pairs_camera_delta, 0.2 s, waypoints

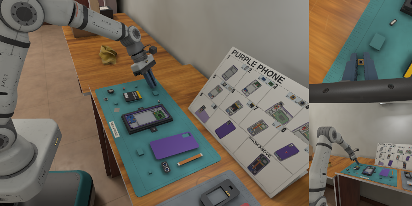R -6 -83 850, 42 83 36, -51 55 -67, 11. Base. Camera 513, 6 -75 -66

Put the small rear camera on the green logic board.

position x=+0 y=-3 z=-2 grip=-2
